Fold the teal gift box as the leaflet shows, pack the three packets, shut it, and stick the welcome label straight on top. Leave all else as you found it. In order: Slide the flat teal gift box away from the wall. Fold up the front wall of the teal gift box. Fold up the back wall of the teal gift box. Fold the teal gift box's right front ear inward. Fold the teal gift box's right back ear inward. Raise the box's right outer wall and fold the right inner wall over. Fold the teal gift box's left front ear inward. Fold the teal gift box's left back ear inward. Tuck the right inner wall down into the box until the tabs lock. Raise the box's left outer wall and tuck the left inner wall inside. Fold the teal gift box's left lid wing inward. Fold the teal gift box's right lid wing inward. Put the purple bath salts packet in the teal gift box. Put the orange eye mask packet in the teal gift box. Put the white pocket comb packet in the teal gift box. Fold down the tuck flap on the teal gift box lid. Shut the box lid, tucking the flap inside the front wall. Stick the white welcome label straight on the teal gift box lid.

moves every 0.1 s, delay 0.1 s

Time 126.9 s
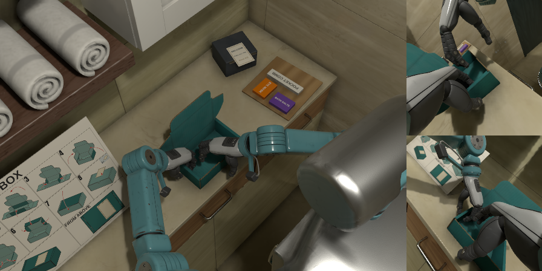C557 R496766395483599497412486546077t515501624i521592626m504593625e591752400 L471778395502600502430503429030t515468624i521424625m505423624e466733311

R498500520503484496500 L494475493505499496500t500522501i500482500m499480501
R498500519503484495500 L487475486504499499500t500520500i500486499m500481499
R498500519504483495500 L478478477504500502500t500515500i500488498m500487498e482495474
R498501519504483496500 L468483468503500503500i500494499m500494499
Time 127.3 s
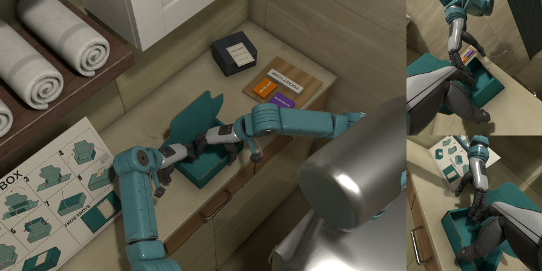C557 R496766404490600498403491524077t515501624i521592626m504593625e592745410 L469768392505600508431509428085t515499625i521400626m504398626e462732305

R497504518503484496500 L459488468502500503500i500498500m500500501
R497507516503484496500 L455491478501500501500t500501500i500503501m500503501
R496512513503485496500 L454494497i500503501m500504501
R496519507503486496500 L455497518i500503501m500504500
